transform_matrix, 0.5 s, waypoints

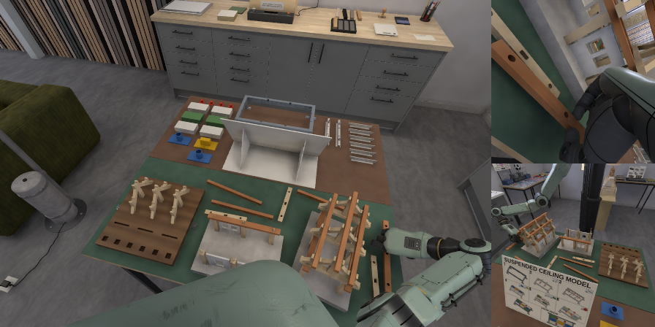R 620 224 7, 22 34 -91, -81 58 2, 5, tips 22 38 128, 24 72 131, 8 53 80, -13 50 71. Base. Head 72 50. Camera 54 73 837, 20 61 -76, 95 -31 0
matrix: -0.538 -0.814 0.218 0.620 -0.739 0.580 0.343 0.224 -0.406 0.023 -0.914 0.007; gripper: 0.005; thumb: 0.022 0.038 0.128; index: 0.024 0.072 0.131; middle: 0.008 0.053 0.080; ring: -0.013 0.050 0.071
base: 0.000 0.000 0.000
head: 1.252 0.869

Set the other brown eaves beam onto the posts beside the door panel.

matrix: -0.538 -0.815 0.216 0.620 -0.739 0.579 0.344 0.224 -0.405 0.025 -0.914 0.010; gripper: 0.000; thumb: 0.022 0.041 0.127; index: 0.024 0.069 0.129; middle: 0.008 0.053 0.081
head: 1.249 0.869
